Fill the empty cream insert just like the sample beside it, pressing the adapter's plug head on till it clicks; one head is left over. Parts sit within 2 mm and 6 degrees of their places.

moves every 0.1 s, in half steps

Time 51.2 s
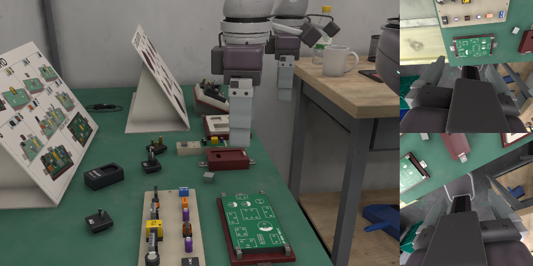C523 R545561446499600500518500598094e568438446 L516554377499600500518500598094e553440366

R503498500 L503498500
B503498495
B511493482
B521487465
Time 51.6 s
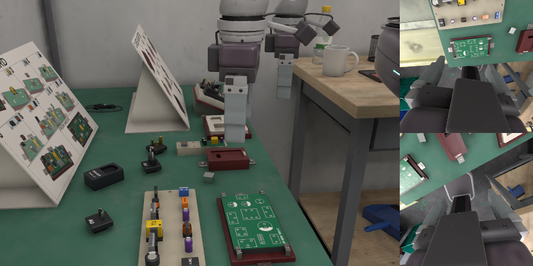C523 R545561450499600501521500598094e567438449 L513554382499600501521500598094e551440369

B530481450
B537476439
B541473433
R500500503 B541473432
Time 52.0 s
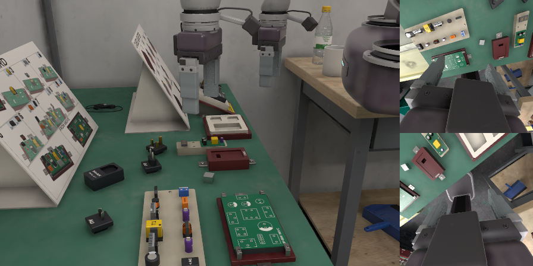C523 R542561477499600500539500592094e564438469 L498554415499600500538500592094e535440393

L503498500 B537476439
B530481450
B521486464
B511493480
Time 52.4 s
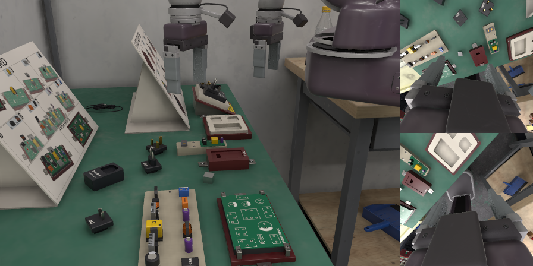C523 R544561497499600500550500586094e565437487 L492554441499600500550500586094e524439416

hold
hold
hold
hold
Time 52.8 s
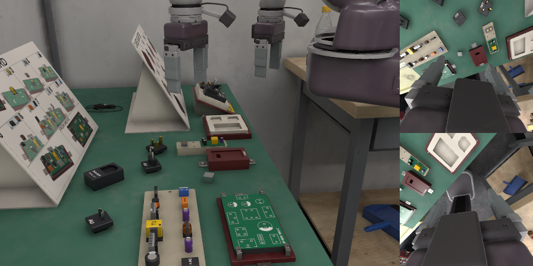C523 R544561496499600501551500586094e565438488 L492554440499600501551500586094e524439417

hold
hold
hold
hold
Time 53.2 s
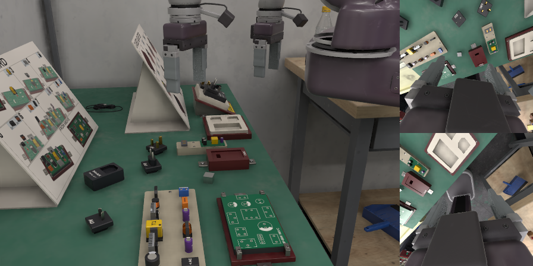C523 R544561496499600500551500586094e565438488 L492554441499600500550500586094e523440418

hold
hold
R517498520 L481514495500488500500
R535498539 L458530488500474500497
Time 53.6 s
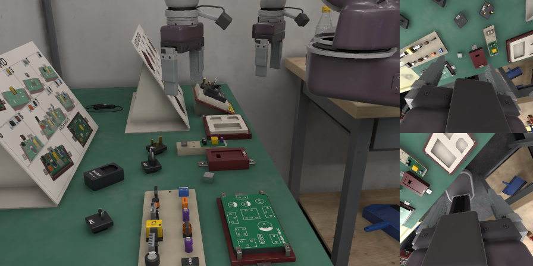C523 R546561499499600500551500586094e566438489 L489556440500600500545500589094e522440418

R548500555 L433546483500456500500
R554500563 L417558478500440500490
R557498569 L410562474499428502500
R559498567 L407562474499424502490
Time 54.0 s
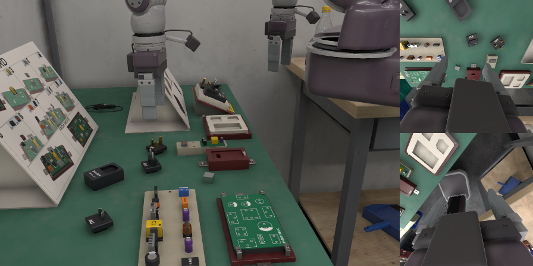C523 R557561513499600500550501586094e572437498 L472568436501600500502500600071e508452418

R560498568 L407564474500420503500
R557500566 L410564474500422503495
R551500558 L410564474499426502500
R541498545501500498500 L414564475499434502500
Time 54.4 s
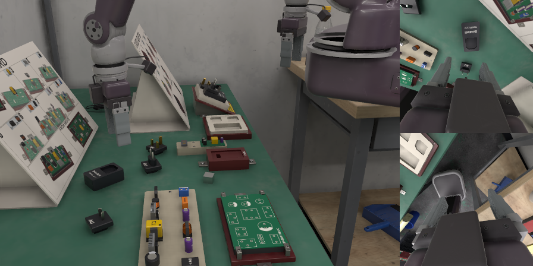C523 R568561526499600500550501586094e580438507 L452582430502600500450501586066e494469416

R525498526 L434556482499450504500
L459544487499468504500
L480524493500484503500
hold
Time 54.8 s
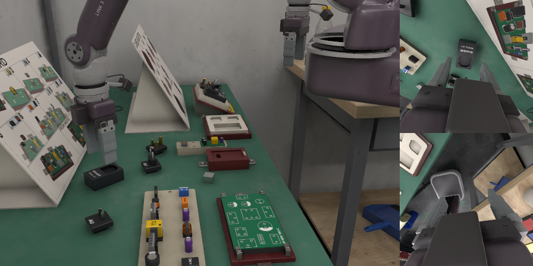C523 R570561528499600500551500586094e582438509 L444590428501600500433501574066e488481414

hold
hold
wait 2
L501498498
hold
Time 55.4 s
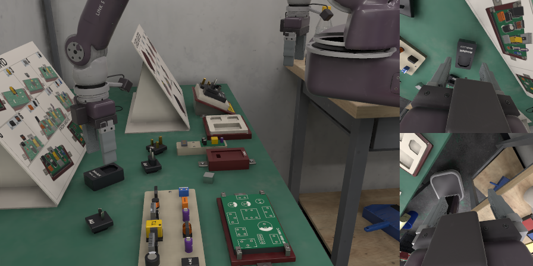C523 R570561528500600500550500586094e582438509 L444590428500600500433500574066e488481414

hold
L504522493500500500491
L505546488
L505554491
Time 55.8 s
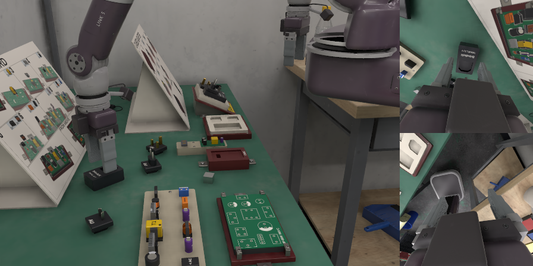C523 R570561528500600500551500586094e582438509 L445596427501600500433501574057e487485414

L503542497
L504524498
hold
L501498498
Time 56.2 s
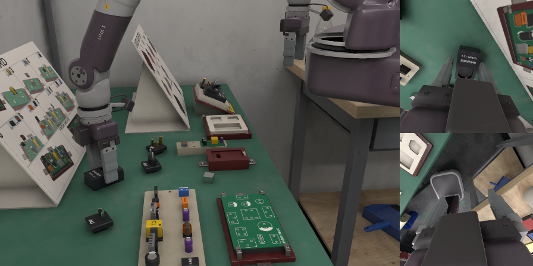C523 R570561528500600500551500586094e582438509 L445601427501600500433501574057e486489414

L501498498502498501460
L500498500502498501460
L501498498500500500460
L501500498500500500490
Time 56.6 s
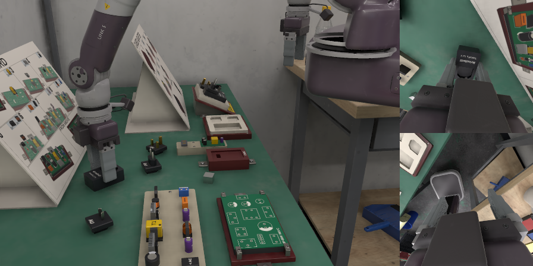C523 R570561528500600500551500586094e582438509 L445601427500600500433500574045e486489414

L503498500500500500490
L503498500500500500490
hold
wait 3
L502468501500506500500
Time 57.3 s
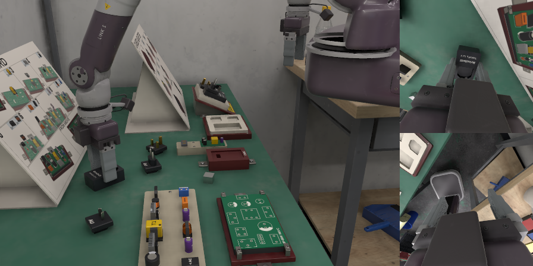C523 R570561528500600500551500586094e582438509 L445601427500600500433500574045e486489414

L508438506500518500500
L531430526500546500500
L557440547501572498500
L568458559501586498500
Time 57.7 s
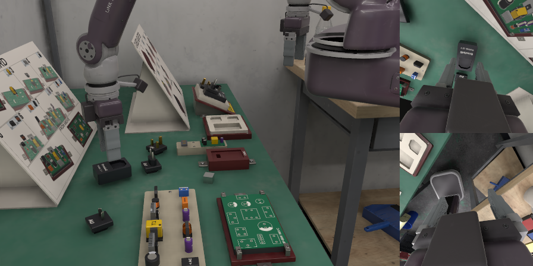C523 R570561528500600501551500586094e582438509 L451589432499600500459499591038e491476417

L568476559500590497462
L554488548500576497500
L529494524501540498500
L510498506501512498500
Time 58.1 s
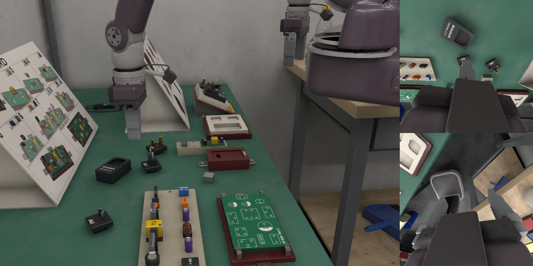C523 R570561528500600500550500586094e582438509 L461585442500600500508500600000e497471424

hold
L501498498500500500507
L491500492500480500500
L477502484500446500528
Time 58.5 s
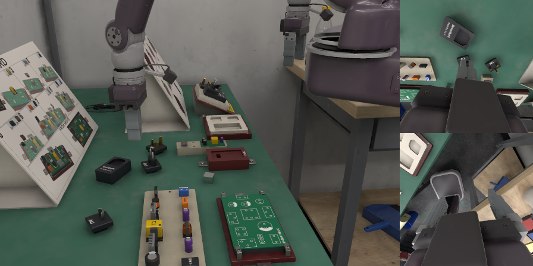C523 R570561528500600500551500586094e582438509 L461585442500600500503500600004e496472423

L470506480500424500500
L470506480499416502528
L473506480499414502500
L473504480499410502508
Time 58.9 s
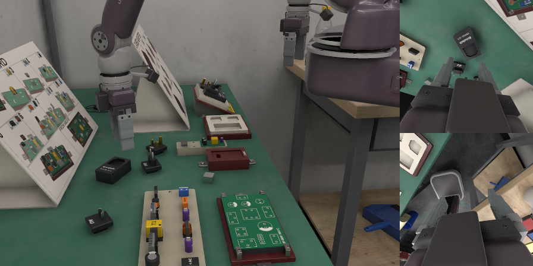C523 R570561528500600500551500586094e582438509 L454587438500600500446500584059e493475420

L473510483500414500500
L474516484499420502500
L483516486499442502500
L492508494502474501500
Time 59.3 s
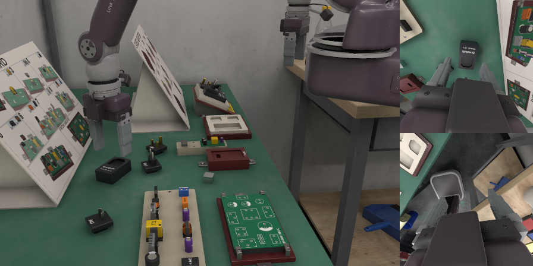C523 R570561528500600500551500586094e582438509 L449590434501600500410501543067e490480418

L498500499502494501500
hold
hold
L501502498500502500491
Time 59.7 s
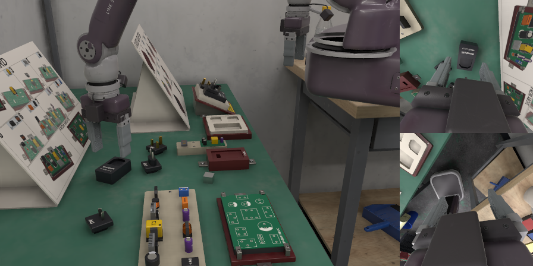C523 R570561528500600500551500586094e582438509 L449590434500600500409500541067e490480418

L503522500500500500500
L503544500
L503550500
L503542500
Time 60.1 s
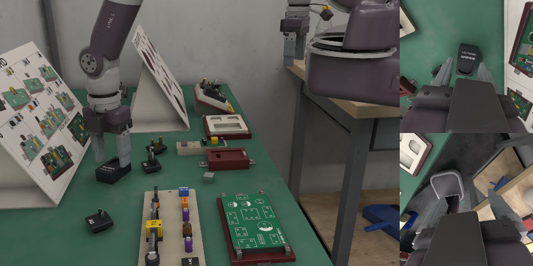C523 R570561528500600500551500586094e582438509 L449598434501600500409501541058e489486419

L501524498
hold
hold
L503498500500500500460
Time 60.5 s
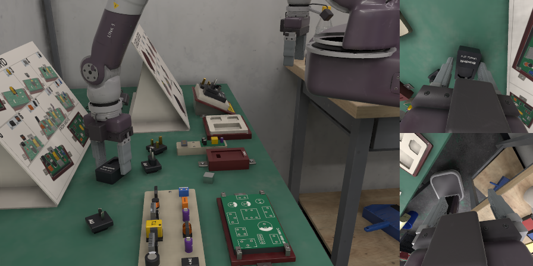C523 R570561528500600500551500586094e582438509 L449601434500600500409500541058e488489419

L503498500500500500460
L501498498500500500460
L500498500500500500490
L500498500500500500490
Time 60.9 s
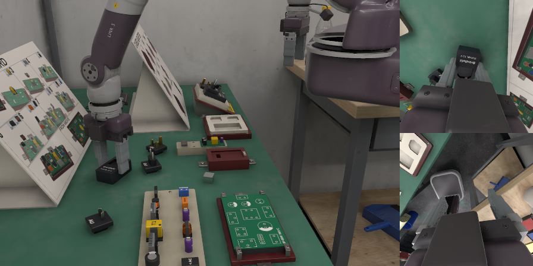C523 R570561528500600500551500586094e582438509 L449601434500600500409500541045e488489419

L501498498502500501490
hold
hold
hold
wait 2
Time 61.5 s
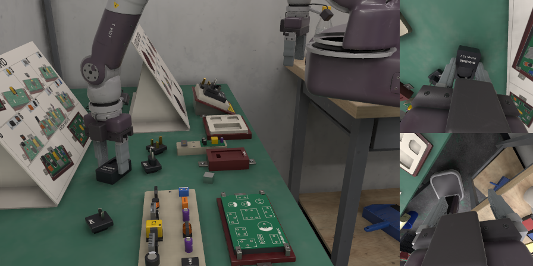C523 R570561528500600500551500586094e582438509 L449601434500600500409500541045e488489419

L503468500500508500500
L506436505500520500500
L519424524500548500500
L538434542501576498500
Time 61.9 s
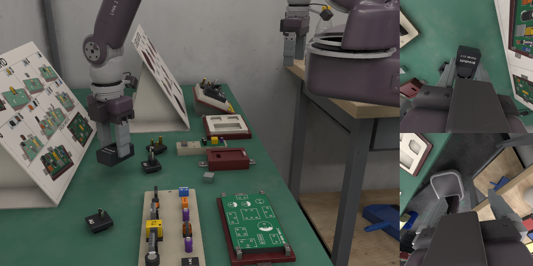C523 R570561528500600500551500586094e582438509 L450591436499600501417499556045e491480420

L546456554501588498500
L548476558501590498500
L548490558500592500500
L549496554501592498500
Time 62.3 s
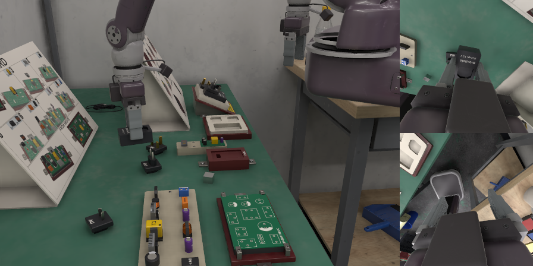C523 R570561528500600500551500586094e582438509 L461585450500600500477500597045e497474427

L549496551501592498500
L547496547501590498500
L548498543501590498500
L548498540501588498500
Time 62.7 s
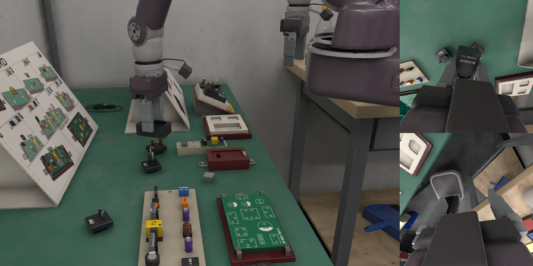C523 R570561528500600500551500586094e582438509 L471585460501600500542500591045e503473434

L548498540500590500500
L548498540500590500500
L547498537501588498500
L549498535501590498500
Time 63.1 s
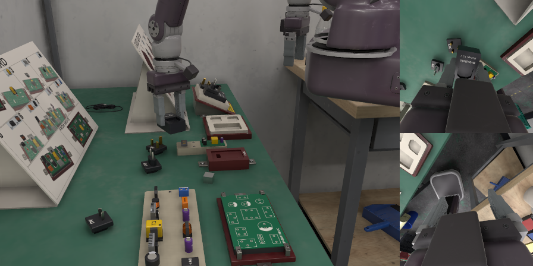C523 R570561528500600500551500586094e582438509 L480585468500600499585500553045e509472440

L550498534501590498500
L550498534501590498500
L553496534503590500500
L553496534503588500500
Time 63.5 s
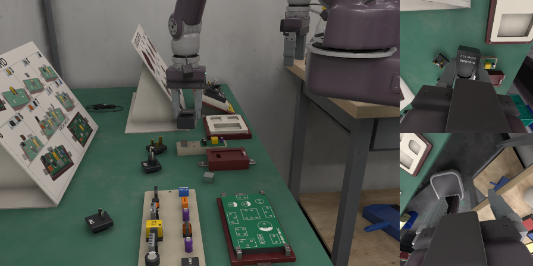C523 R570561528500600500551500586094e582438509 L492585477500600500598500481045e515471445

L556498536501590498500
L557500535501590498500
L560500537501592498500
L564500538501590498500
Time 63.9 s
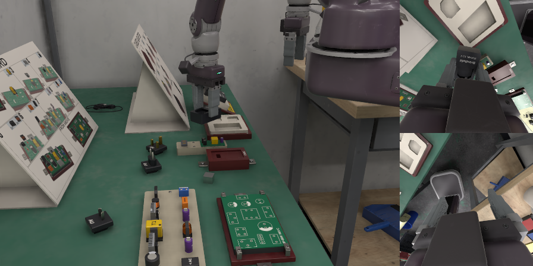C523 R570561528500600500551500586094e582438509 L504585485500600499565500424045e523471450

L568504541501588498500
L569512542501586498500
L552528531501566498500
L531538518503544500500
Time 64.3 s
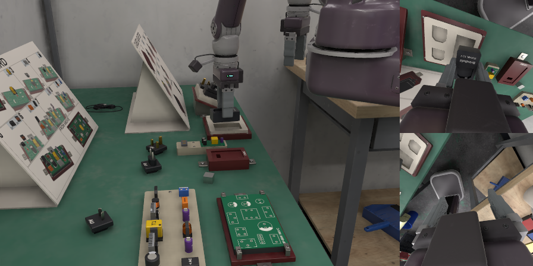C523 R570561528500600500551500586094e582438509 L516590493500600499516499401045e531475456

L515528507503524500500
hold
L500498497
hold
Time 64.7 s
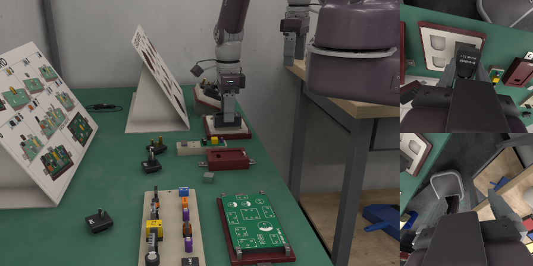C523 R570561528500600500550500586094e582438509 L517592494500600500509500400045e532478458

hold
hold
L500498497
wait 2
L500498503
L501498511
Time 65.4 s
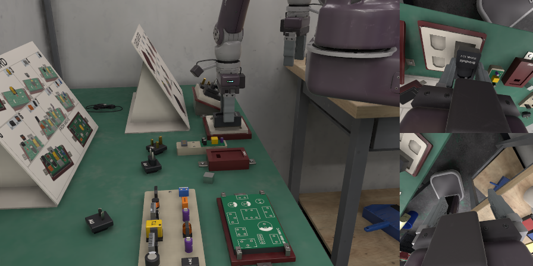C523 R570561528500600500551500586094e582438509 L517592494500600500509500400045e532478458

hold
L500498503
hold
hold
L501502496
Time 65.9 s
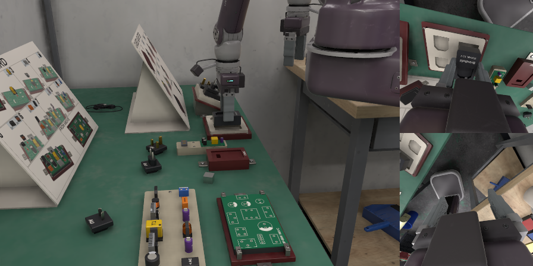C523 R570561528500600500551500586094e582438509 L517593496500600500509500400045e532479458

L501506498
L501508498
L503508500
L503506500
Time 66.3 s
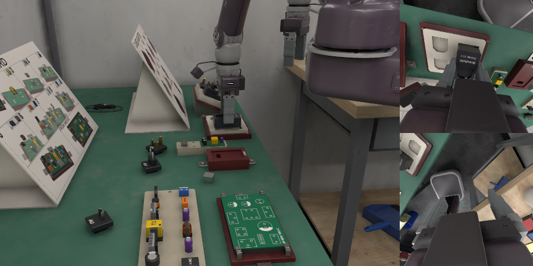C523 R570561528500600500551500586094e582438509 L518595496500600500509500400045e532480459

L504504498
L504504498
L504506498
L501508498
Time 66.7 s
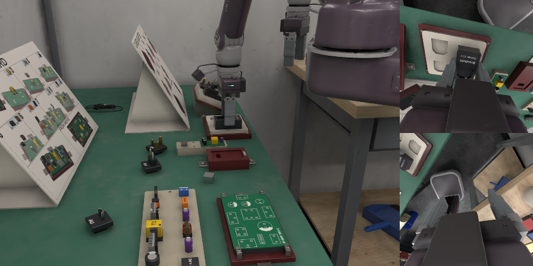C523 R570561528500600500551500586094e582438509 L518596496500600500509500400045e533482459

L500508497
L500508497
L500510497
L500508497
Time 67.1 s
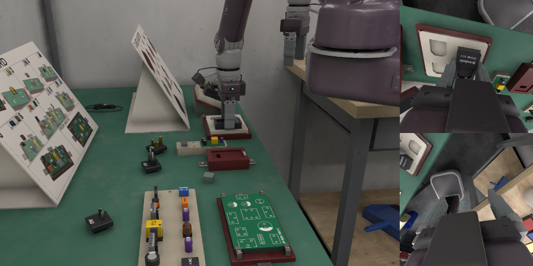C523 R570561528500600500551500586094e582438509 L518598496500600500509500400045e532484460

hold
hold
L501502496498500499510
L501500496498500499509
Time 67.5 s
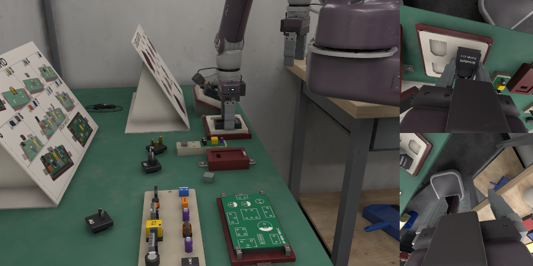C523 R570561528500600500551500586094e582438509 L518599496500600500509500400056e532484460

hold
L501496498
hold
hold
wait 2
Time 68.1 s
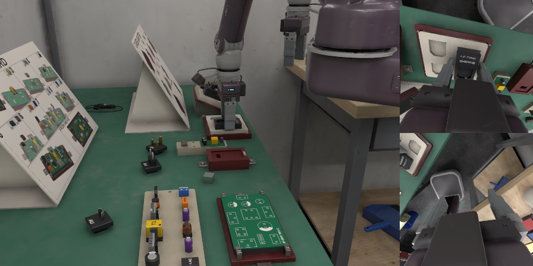C523 R570561528500600500551500586094e582438509 L518599496500600500509500400054e532484460

L500470497
L495444493500498500500
L464442475500486500500
L427460450500472500503
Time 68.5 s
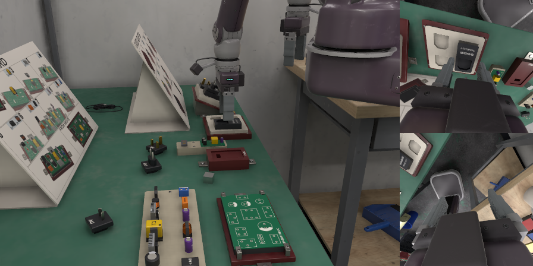C523 R570561528499600500550500586094e582438509 L515590494500600500513500401054e531477457

L403478435500462500500
L394492430500454500500
L393498429500450500500
L393500429499450502503
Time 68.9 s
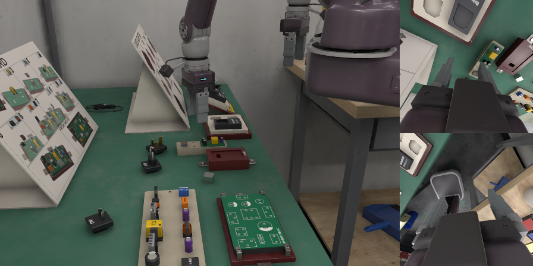C523 R570561528500600500550500586094e582438509 L494588480501600501543500410057e517474448

L394500430499452502500
L402502434499458502500
L420508446499468502500
L446514462499480502500
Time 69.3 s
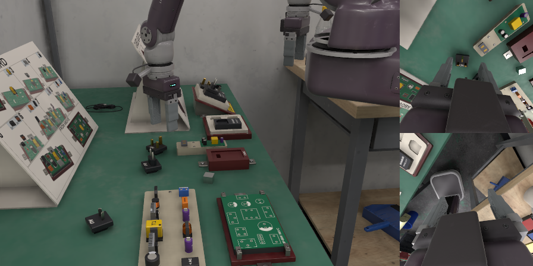C523 R570561528500600500551500586094e582438509 L473589467501600501568500427060e505477439

L473512480499490502500
hold
hold
hold
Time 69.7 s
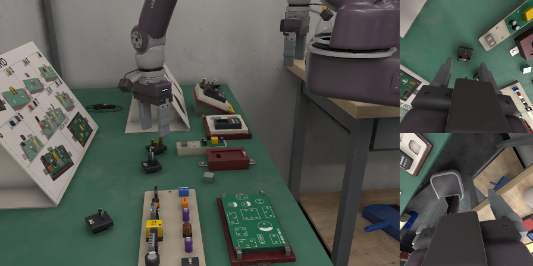C523 R570561528500600500551500586094e582438509 L470590464500600500571500430060e503479437

hold
L500498497
L500514500500500500491
L499540507
